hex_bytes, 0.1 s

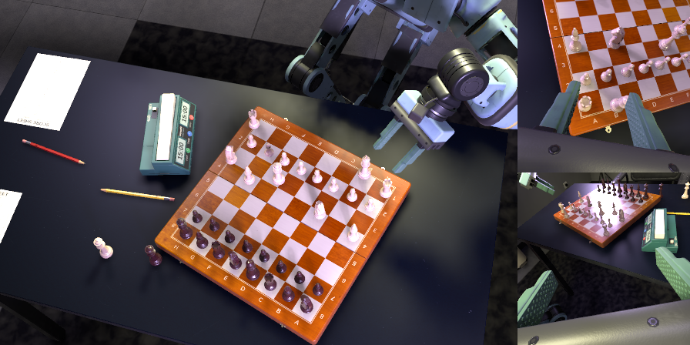R -227 968 1119, 28 39 -88, -95 -1 -31, 110. L 163 1078 610, -57 76 -33, -52 -2 85, 51. Base. Camera 1232, -7 88 47, 100 8 0

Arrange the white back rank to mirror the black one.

8008008008008008000007D67D686583E71C7C3A9A800800800
